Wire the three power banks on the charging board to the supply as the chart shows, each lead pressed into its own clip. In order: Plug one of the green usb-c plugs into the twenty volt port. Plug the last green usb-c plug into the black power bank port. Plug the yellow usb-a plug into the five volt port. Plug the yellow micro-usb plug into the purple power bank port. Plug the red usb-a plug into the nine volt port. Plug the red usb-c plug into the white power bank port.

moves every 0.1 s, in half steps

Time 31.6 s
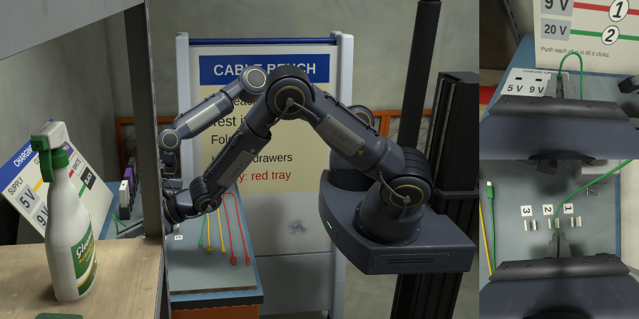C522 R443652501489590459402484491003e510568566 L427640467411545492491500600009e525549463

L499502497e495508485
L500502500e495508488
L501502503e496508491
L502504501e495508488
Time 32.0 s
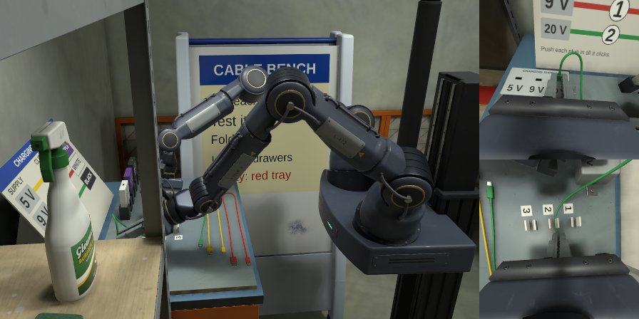C522 R443652501489590459402484491003e510568566 L427640467411545491490500600009e524550460

L504506500e496508484
L503512499e493512484
L503518499e492516486
L502526501e489520487
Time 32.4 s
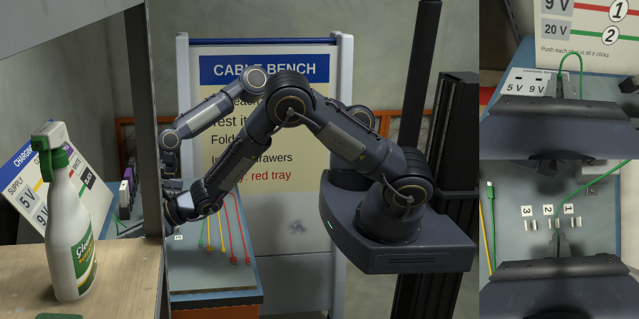C522 R443652501489590458402484491003e510568566 L427640467410544492490500600009e524551456

L502530501e488522488
L504526500e491516492
hold
hold
hold
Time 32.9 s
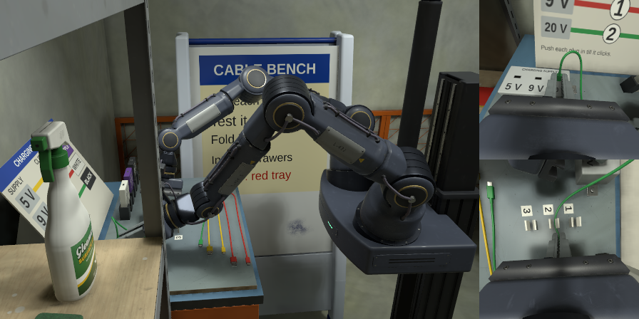C522 R443652501489590458402484491003e510569565 L427642467410543491490499600009e523553454

R500498500500500500514 L504510500
L504502500500500493511
L504498500
R504500500
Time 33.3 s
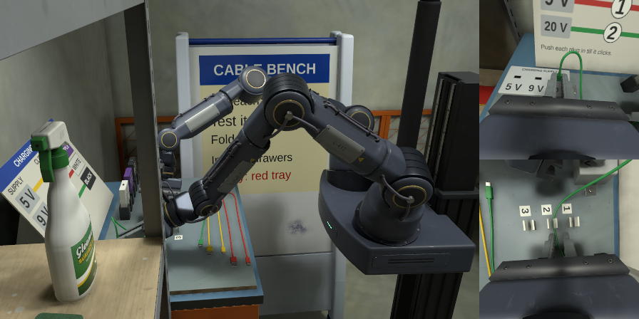C522 R443652501489590458402484491016e510569565 L427642467411545491490500600014e523552455

hold
hold
hold
R504500500
R506488501 L515490502
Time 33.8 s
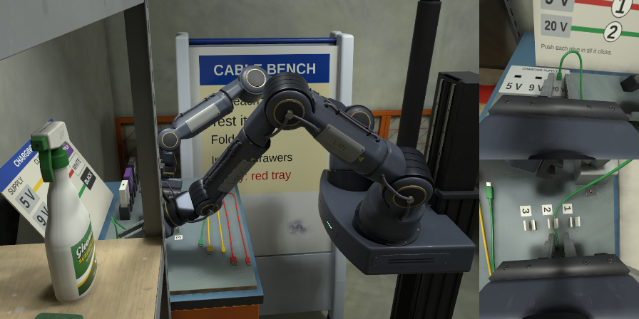C522 R443652501489590458402484491017e510568566 L427641467411546491490500600020e524552455

R508474502499502497500 L528480503500502500500
R511458504 L541472505495512497500
R517452503498502496500 L543470506486522492500
R524452498498504496500 L545470506479534488500
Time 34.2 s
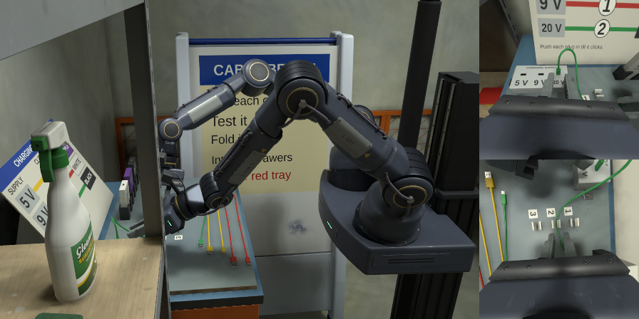C522 R446643502491590458401486492017e512564567 L435636468412548498501506600020e529546452

R532456493499504495500 L547470507476542486500
R539464488499504495500 L548472505474546485500
R546470485499502495500 L548472505472546484503
R547480483498502496500 L548474505472546484500
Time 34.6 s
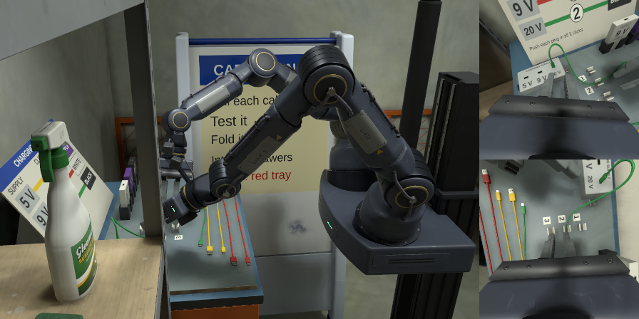C522 R454637499493590457401490495017e516556568 L445630469420559515534523591020e539538445

R549484480496504495500 L550472502472548484500
R550490478497504494500 L549474499475546483500
R552496475 L549472496472546484500
R547502475499502495500 L549472496474546485500
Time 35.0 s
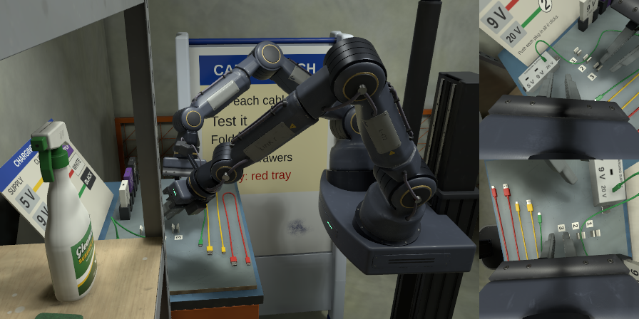C522 R463635494495589456400493497017e519551569 L455625469434571526564534569023e550534435

R546508474499504495500 L551472495474546485500
R542510471498504496500 L551474493472546484500
R542514469498504496500 L552474494472546484500e527498478
R535522467497504494500 L551474493472546484500
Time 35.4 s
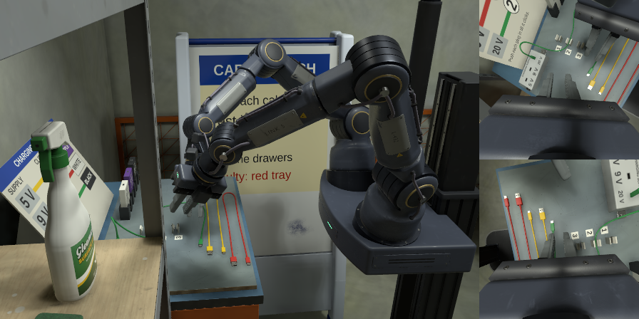C522 R471638488496589454400496501017e521549566 L465620467452583530585536538023e557532429

R529526466 L549476492475544483500
R521524473498502496500 L541478494479538485500
R513518482498502496500 L532484493483530490500
R506510490498502496500 L518490497490518494500
